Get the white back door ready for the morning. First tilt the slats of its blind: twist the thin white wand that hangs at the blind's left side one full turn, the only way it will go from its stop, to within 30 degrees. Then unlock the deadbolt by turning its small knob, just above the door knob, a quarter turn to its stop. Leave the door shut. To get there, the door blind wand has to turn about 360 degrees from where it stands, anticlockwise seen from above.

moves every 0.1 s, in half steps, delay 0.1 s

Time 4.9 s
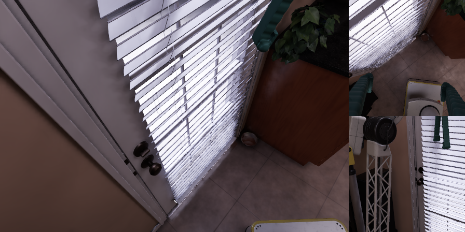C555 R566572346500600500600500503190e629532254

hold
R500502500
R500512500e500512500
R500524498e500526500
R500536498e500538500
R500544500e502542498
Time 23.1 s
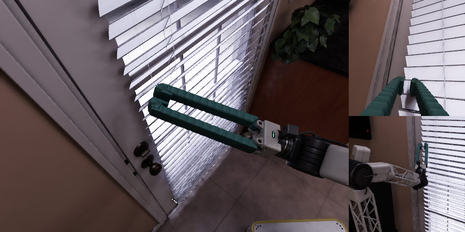C555 R479593330411464528530500595020e657576220

R500500500498526498500
R500500498500526498500
R500502500500524498500
R500498498500524500500
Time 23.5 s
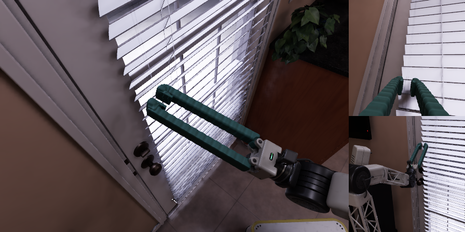C555 R479593330418465545548500588021e665577220

R500498500500524500500
R500498500500524500500
R500498502500524500500
R500500502500524500500
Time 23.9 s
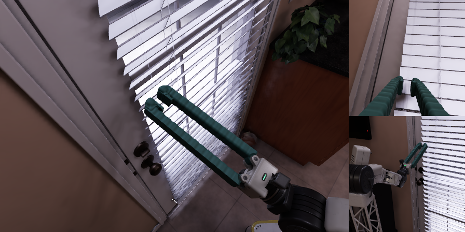C555 R479593330427465559563500578021e666576226

R500502502500526500500
R500502502500526500500
R500500500500524500500
R502500500500516500500
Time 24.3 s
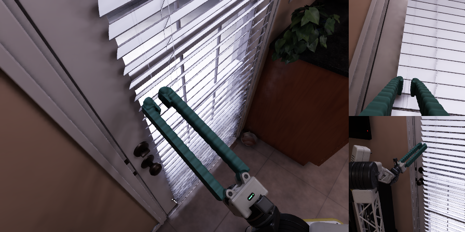C555 R479593330439466572576500565021e658575231

hold
hold
R500500500502500500486
hold
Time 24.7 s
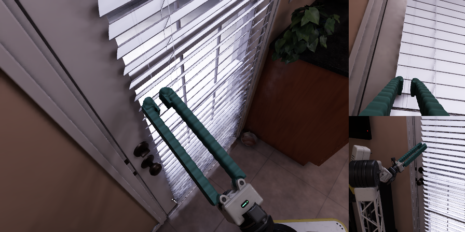C555 R479593330441466574578500562021e656575232

hold
hold
hold
hold
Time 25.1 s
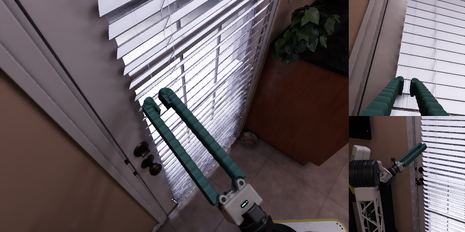C555 R479593330441466574578500562013e656575232

hold
hold
hold
R500500500500492502500
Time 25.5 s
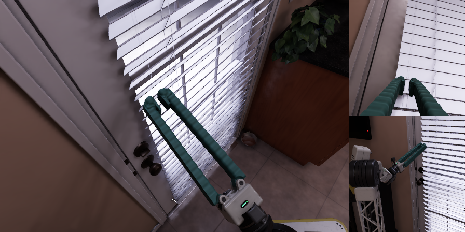C555 R479593330441466573578499562012e656575232

R500498502500484502500
R502498500498478500500
R502498500494480500500
R502498500496480502500
